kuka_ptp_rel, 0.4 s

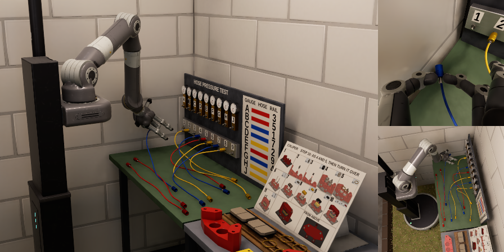R joints -32 57 10 112 20 -41 97, 562 424 131, 56 44 -70, 51 -85 -13, 9, tips 0 -19 159, 30 109 169, 0 13 161, -30 108 169. Torso joints 987. Base. Camera -509 -1946 830, 47 85 -26, 88 -48 -1

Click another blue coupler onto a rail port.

PTP_REL {A1 -5.59, A2 0.86, A3 -5.31, A4 -8.73, A5 15.85, A6 7.07, A7 0.93}
GRIP(0.0)
SET_thumb({thumb_x 0.0, thumb_y 1.1, thumb_z -0.9})
SET_index({index_x 0.0, index_y -3.5, index_z 2.3})
SET_middle({middle_x 0.0, middle_y -3.4, middle_z -2.5})
SET_ring({ring_x 0.0, ring_y -2.4, ring_z 1.8})
